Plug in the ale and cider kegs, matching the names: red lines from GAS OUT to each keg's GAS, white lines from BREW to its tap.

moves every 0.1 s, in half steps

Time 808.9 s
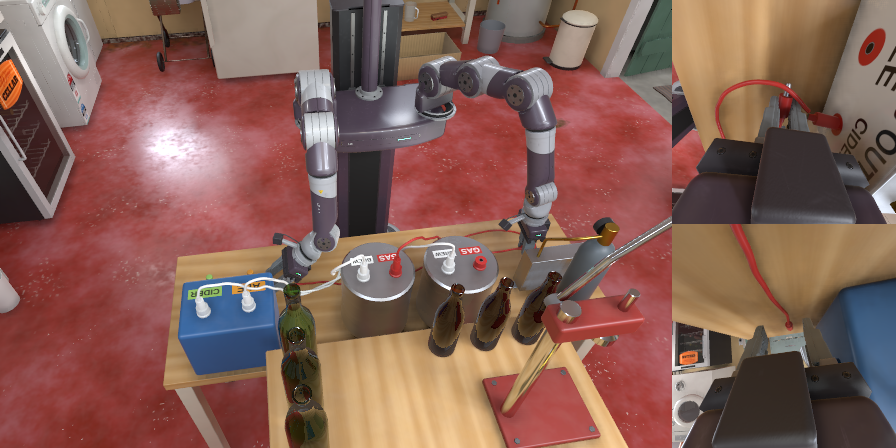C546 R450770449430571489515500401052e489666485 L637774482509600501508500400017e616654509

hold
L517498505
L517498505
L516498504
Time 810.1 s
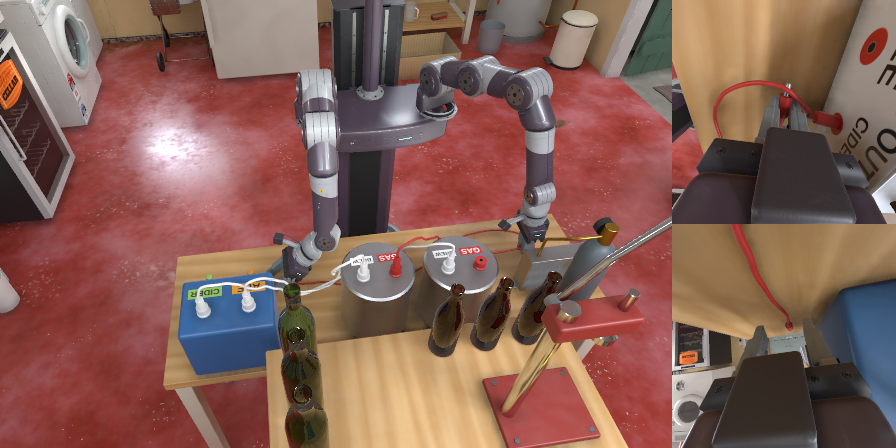C546 R450770449430571489515500401052e489666485 L636774482509600501510500401016e615654509

L506498500
L490500498
L470500494
L454500492
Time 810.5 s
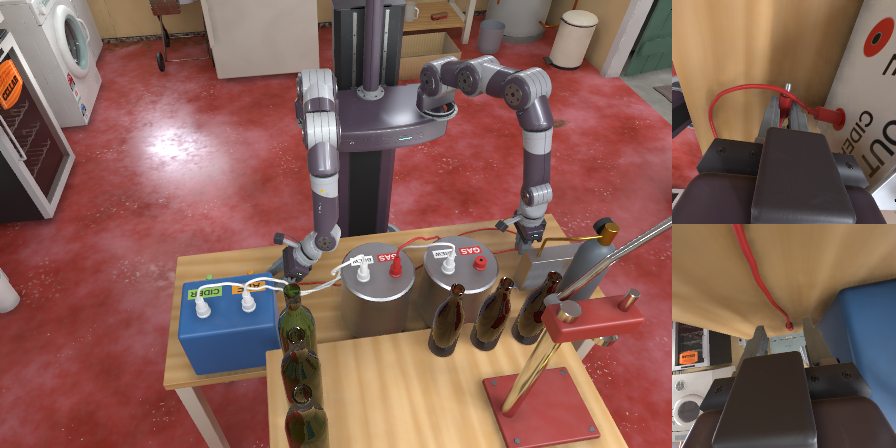C546 R451770450430571489515500401052e489666485 L633774481510600501512500401016e613653508

L444498490
L441492491
L443482497
L463464507499506502500
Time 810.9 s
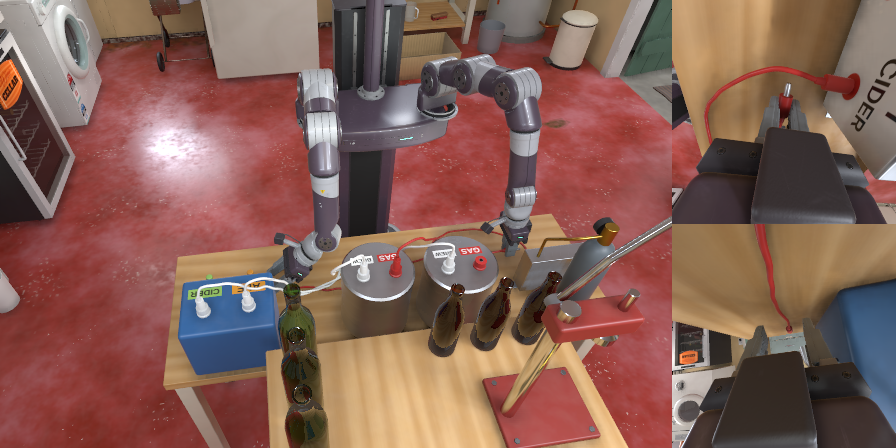C546 R451770449430570490515500401052e489666485 L622773479510599501512500401016e605651506

L482450519501512503500
L498452525505522504500
L507464526507532503500
L517476526506538502500
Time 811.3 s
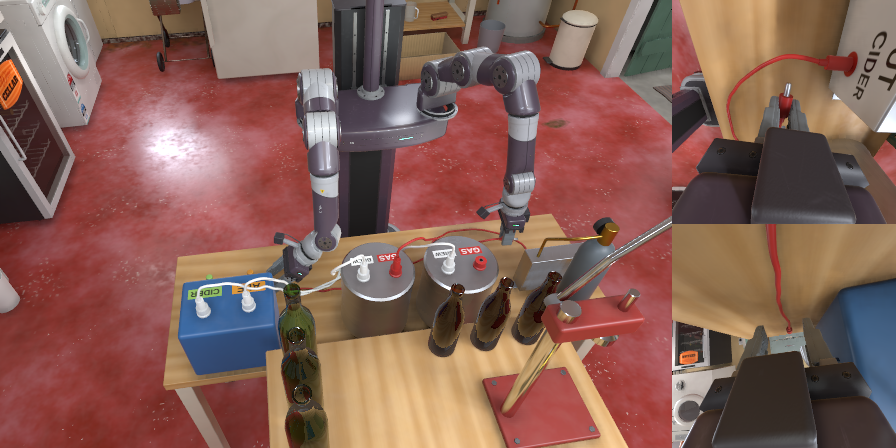C546 R451770450430570490515500401052e489666485 L621764483508600501497502400016e604642509

L524482525503540503500
L531488525503540503500
L534494522503538503500
L534498522503538503500
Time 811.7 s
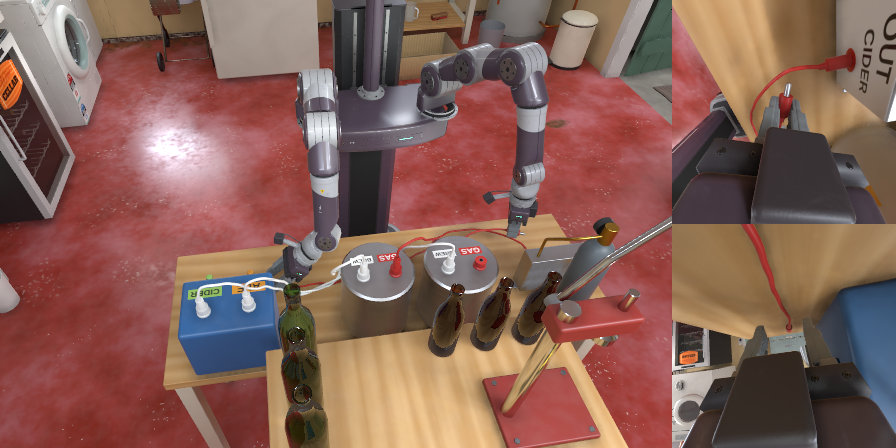C546 R451770450430570490515500401052e489666485 L627761488506600501469503405016e609640513

L536502519501540503500
L537504515499540502500
L538504513499540502500
L538506509499538502500
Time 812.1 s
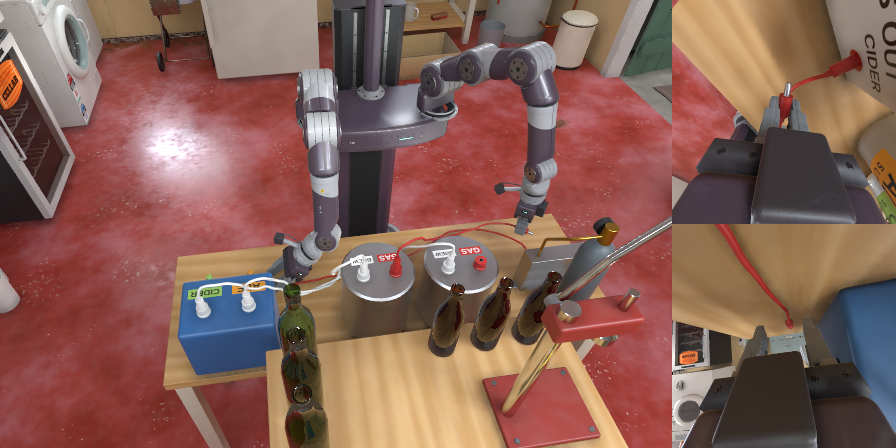C546 R451770450430570489515500401052e489666485 L634762491504600500443502418016e615641516

L536508506497538501500
L535510503496540500500
L536512502496540499500
L535514499496540499500
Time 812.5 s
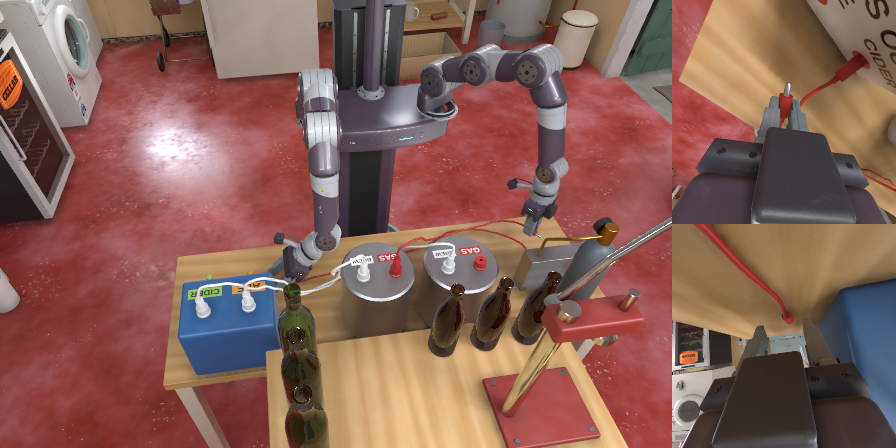C546 R451770450430570489515500401052e489666485 L642765491503600496422500437016e621644518

L536512497494538498500
L535512494494538498500
L534512490495540496500
L531512487493540495500
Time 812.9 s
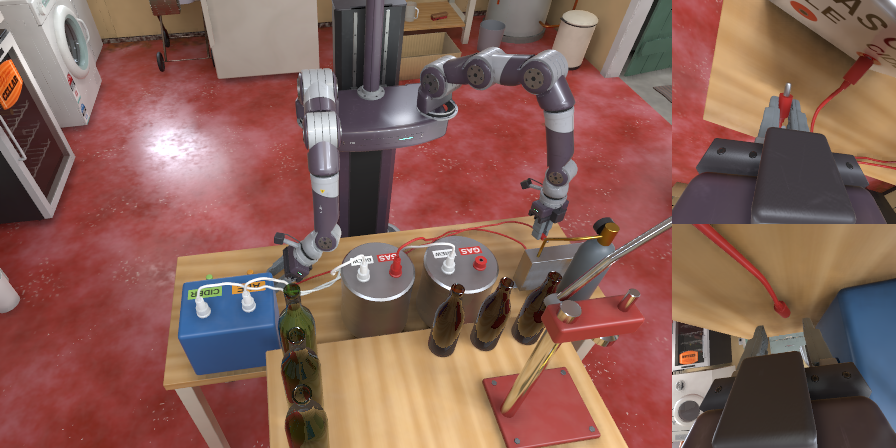C546 R451770450430570489515500401052e489666485 L649768490502600492408499461016e626649519

L529510481493538495500
L523510468495530496500
L518506455497520497500
L509504467
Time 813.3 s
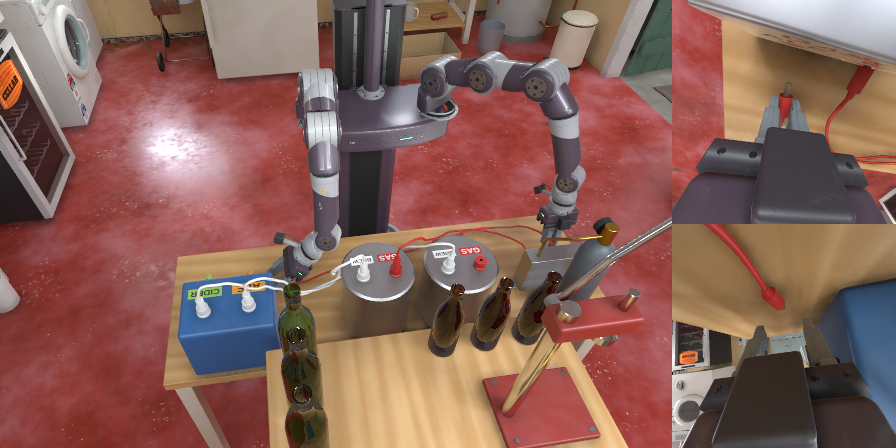C546 R451770450430570489515500401052e489666485 L655771483502599489402500482016e628654518

L502500486
hold
hold
hold
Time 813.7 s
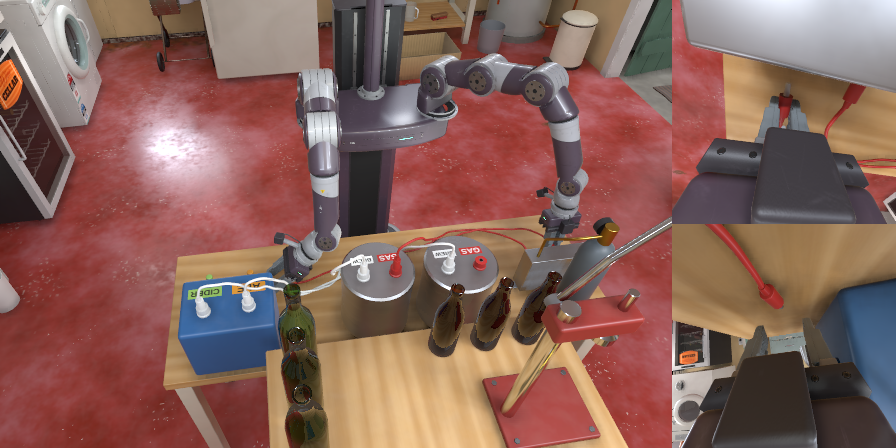C546 R451770450430570489515500401052e489666485 L655771481502599488402500483016e627655518

L499498502
hold
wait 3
R501498503500498500500
R513498505500488500500
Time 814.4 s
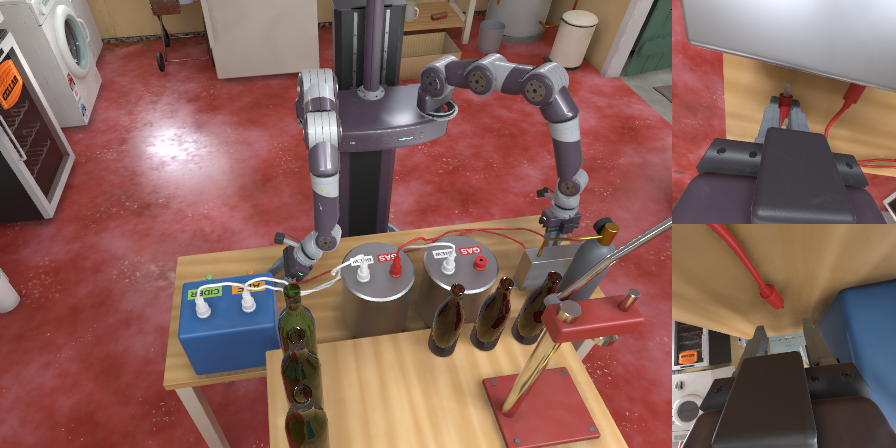C546 R451770450430570489515500401052e489666485 L655771481502599488402500482016e628655518

R529498509500476500500
R536498512500468500500
R535500514501470498500
R522500511501482498500
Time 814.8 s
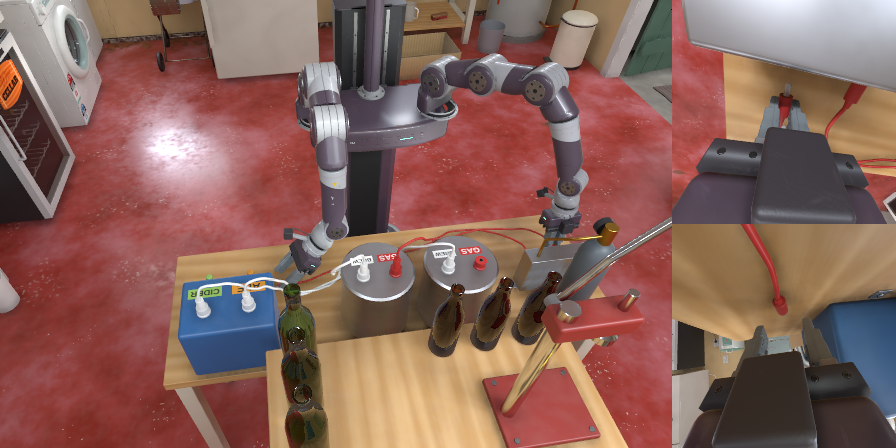C546 R458770452434571475536500407052e493664487 L655771481502599488402500482016e627655518

hold
hold
hold
hold
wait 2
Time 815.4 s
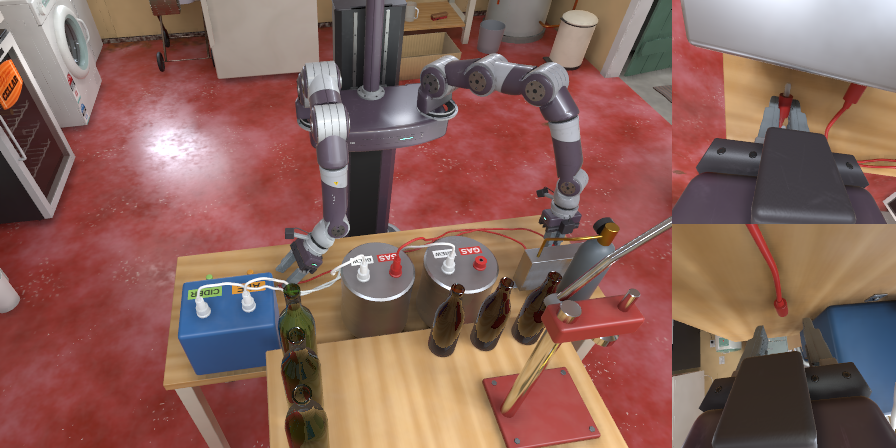C546 R459770452434571474536500407052e494663488 L655771481502599488402500482016e627655518

R497498501
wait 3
R499512502500502500474
R497526501500504500500
R497532501498504499500
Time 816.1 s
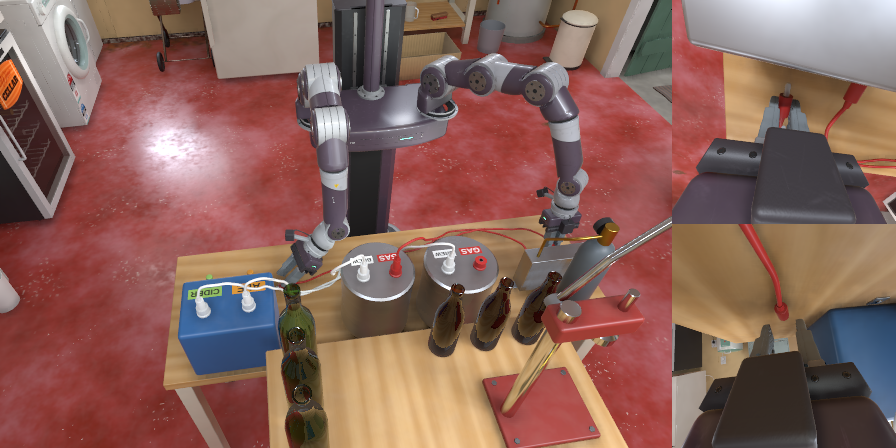C546 R459772452434571475535500406034e494666487 L655771481502599488402500482016e627655518

R497530501
R499524502500500500500
R499518502
R499510502
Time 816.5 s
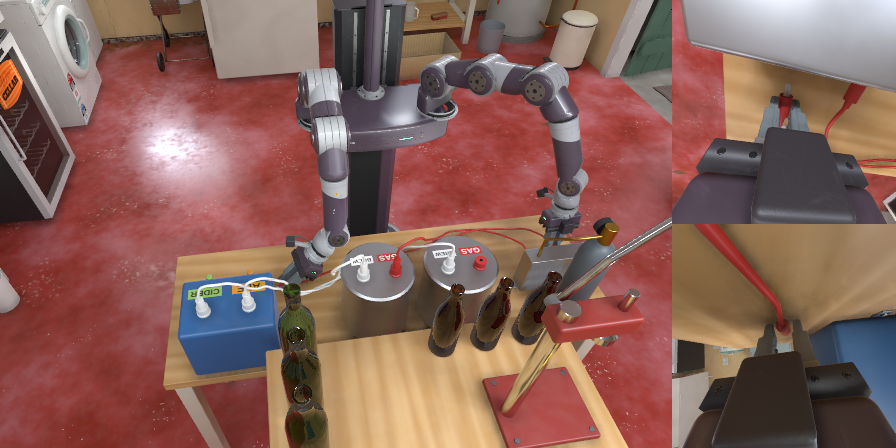C546 R458778452433571476534500406026e494671486 L655771481502599488402500482016e627655518

hold
R499504502500500500475
hold
hold
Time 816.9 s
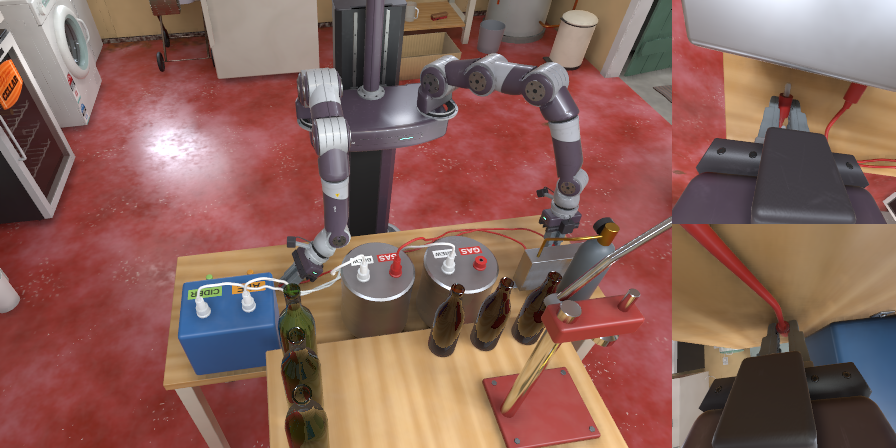C546 R459778451433570476534500406016e494672486 L655771481502599488402500482016e627656517

hold
hold
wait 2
R504466512501500498500
R515430521500502496500
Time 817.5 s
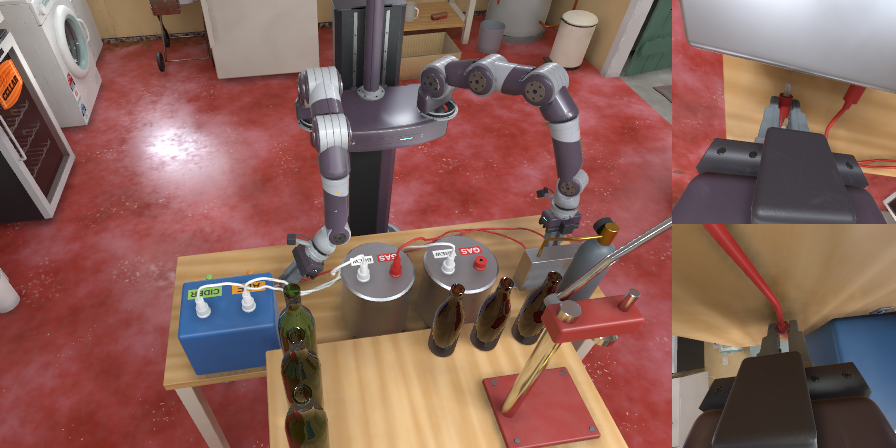C546 R459774453434571475534499406016e494669487 L655771481502599489402500482016e628656518

R535408525497510486500
R555412531494520478500
R571416533491524473500
R579420534492526471500
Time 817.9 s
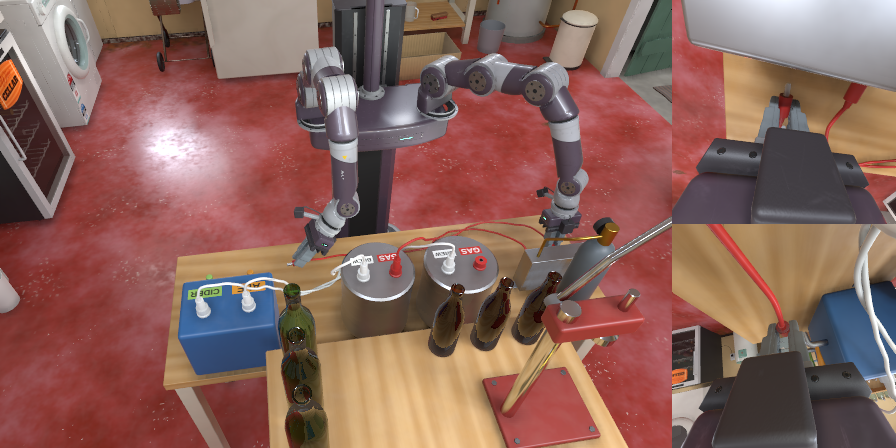C546 R472756459442579479522489403016e498649494 L655771481502599488402500482016e628655518

R582422533493526469500
R583424535491528468500
R585424534490528470500
R588424533490528470500
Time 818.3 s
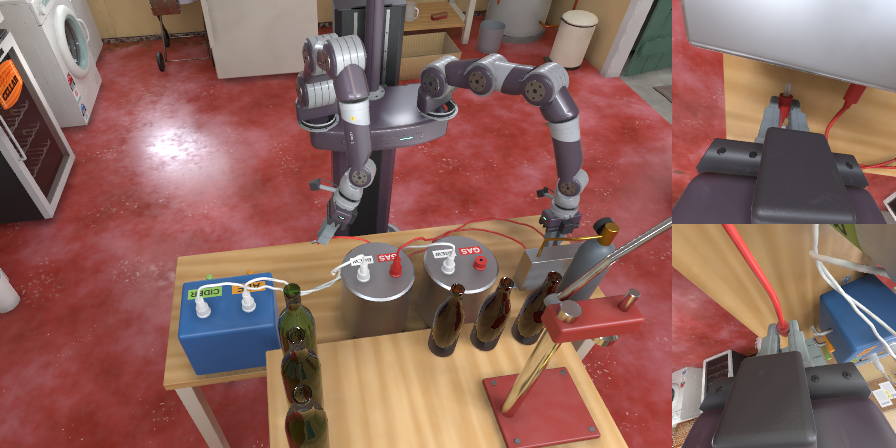C546 R489740466456588482500480402016e502631506 L655771481502599488402500483016e627656517

R591428532489528470500
R593432531489528470500
R597438528488528471500
R598442524488528471500
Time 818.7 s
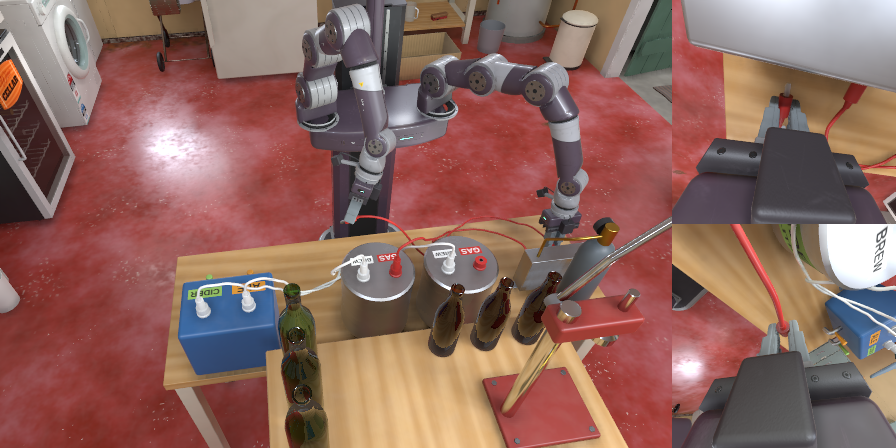C546 R509727472471594480476473407016e504619519 L655771481502599488402500483016e627656517

R601446523486526471500
R601450521486526471500
R602454519485526473500
R604458516483526472500
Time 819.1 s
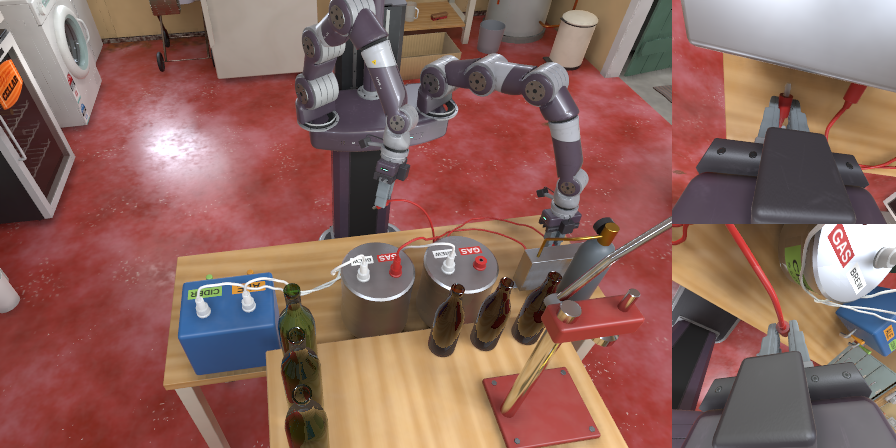C546 R530717476485595474454470416016e507614528 L655771481502599488402500483016e627656517

R602464515482526469500
R600466514482524469500
R600466514483524472500
R599466512483524472500
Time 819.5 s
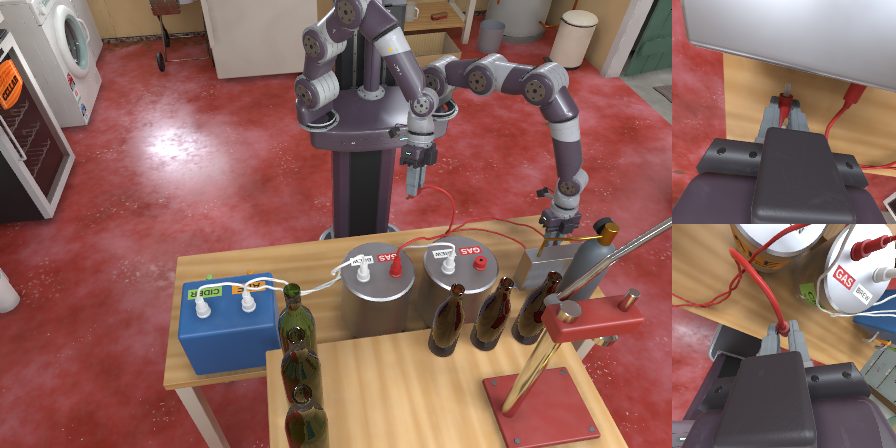C546 R551710478498593464435471430016e511613534 L655771481502599488402500483016e627655517

R597470505482522469500
R594474492480522468500
R588478473482522469500
R580482452483522467500
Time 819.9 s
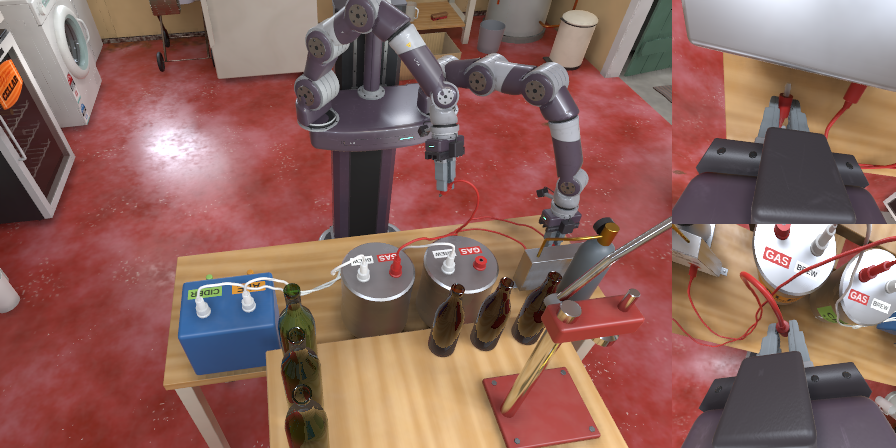C546 R570706475510587452419479445016e516616536 L655771481502599488402500483016e627655517

R564490433481522467500
R547496420480522468500
R533500412480520468500
R524504408482520469500
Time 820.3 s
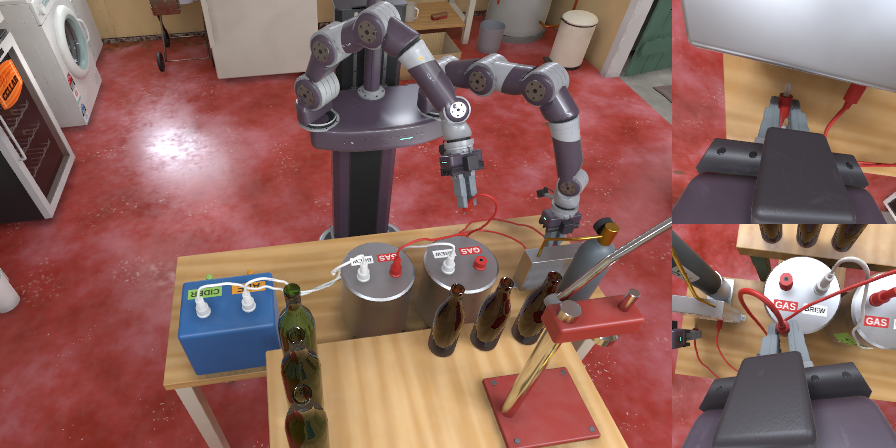C546 R580706458519578440409492460016e522623530 L655771481502599488402500483016e627655517

R518504406484516474500
R518506406489512480500
R520506407
R522504414496502494500
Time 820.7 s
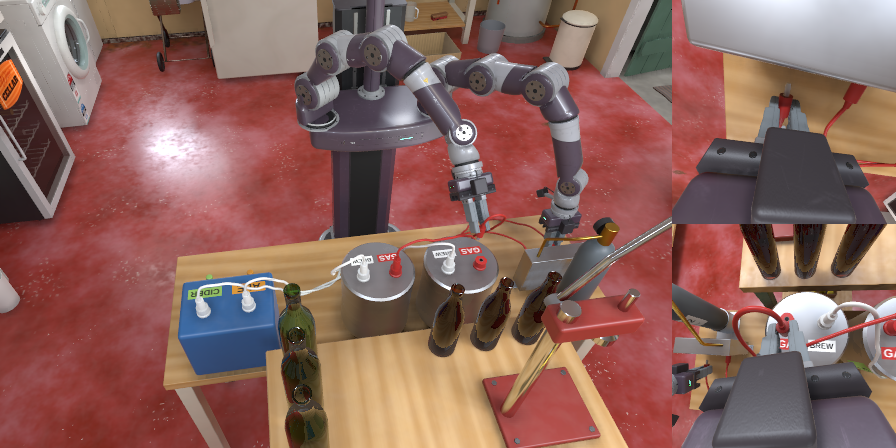C546 R585708439522572435405500467016e526632520 L655771481502599488402500482016e627655517

R513500445
hold
hold
hold
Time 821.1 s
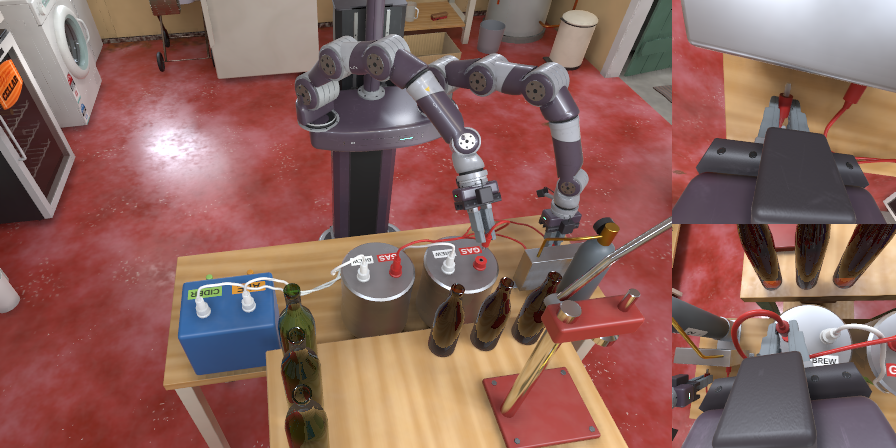C546 R586708434523571434406500467016e528636516 L655771481502599488402500483016e627655518

R497498501
hold
hold
hold
hold
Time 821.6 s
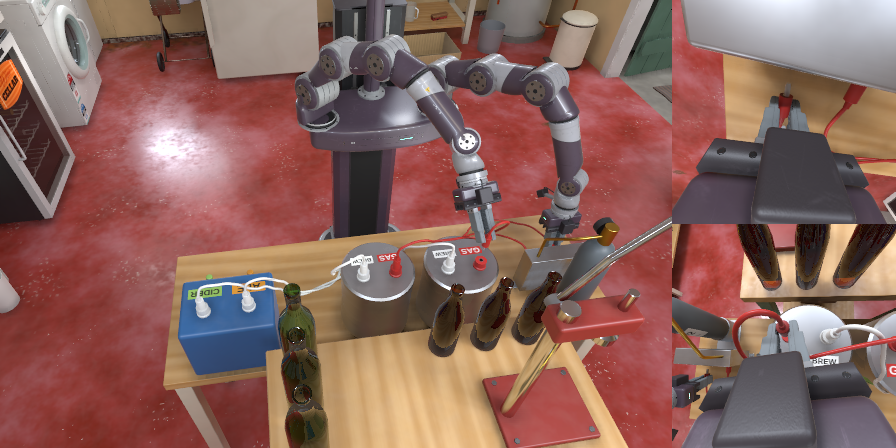C546 R586708434523571434405500467016e528636516 L655771481502599488402500483016e627655517

hold
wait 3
R497500501
R498514499496500499500 L506498491500504500500
R499530497 L512498481
